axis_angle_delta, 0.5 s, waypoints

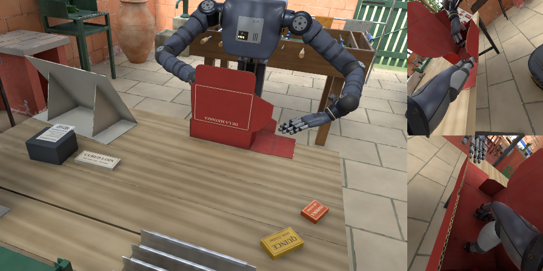R 532 -9 797, 1 1 -100, 27 96 1, 68, tips 15 4 124, 21 87 125, 4 87 125, -13 89 122, -27 90 109. L 452 340 792, 6 -16 -99, -30 94 -17, 29, tips 56 -104 74, 27 -143 97, 4 -154 102, -18 -145 97, -40 -123 85. Base. Camera 1594 269 1422, -81 -26 -52, -33 94 5

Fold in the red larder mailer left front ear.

right position: 0.0 -0.2 -0.9; rotation: -0.69 0.62 -0.38 0.4; gripper: 6.5; thumb: 0.1 0.2 0.0; index: 0.0 0.0 0.0; middle: 0.0 0.1 0.1; ring: 0.0 0.0 0.0; little: 0.0 0.0 0.0
left position: -10.0 -3.2 -1.1; rotation: 0.75 0.65 0.13 1.4; gripper: 2.9; thumb: 0.0 0.0 0.0; index: 0.0 0.0 0.0; middle: 0.0 0.0 0.0; ring: 0.0 0.0 -0.1; little: 0.0 0.0 0.0
base: 0.0 0.0 0.0
